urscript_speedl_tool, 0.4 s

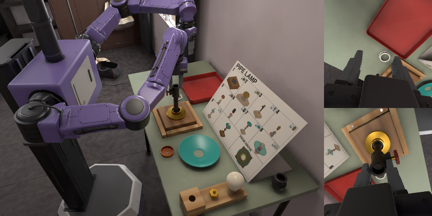R 30 578 827, 0 100 0, -100 0 -2, 32. L 97 553 1107, 0 100 0, 65 0 -76, 59. Base. Camera 1545, -3 65 76, 100 5 0

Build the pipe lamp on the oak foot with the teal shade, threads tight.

speedl(in_tool([0.000, -0.001, 0.000, 0.00, 0.00, 0.53]), a=5) # right
rq_move(183) # right
speedl(in_tool([0.000, 0.000, 0.000, 0.00, 0.00, 0.00]), a=5) # left
rq_move(96) # left
set_base([0.000, 0.000, 0.000])
